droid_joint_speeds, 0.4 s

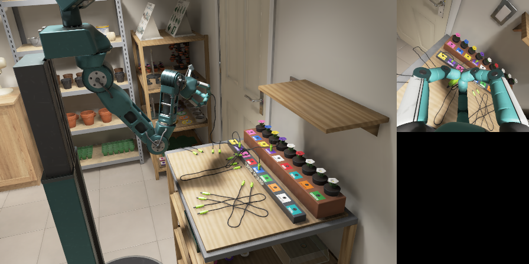R joints 3 25 144 55 -111 106, 511 85 341, 80 13 -59, 16 -99 0, 2, tips 0 -14 138, 4 2 137, -7 4 137. Torso joints 734. Base. Camera 126 -1185 808, 23 87 -43, 96 -28 -5

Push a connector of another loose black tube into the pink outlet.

[0.00, 0.00, 0.09, 0.03, -0.04, 0.06, 1.00, 0.000, 0.000, 0.000, 0.000, 0.000, 0.000, 0.000, 0.000, 0.000, 0.000, -0.062, 0.000, 0.001]
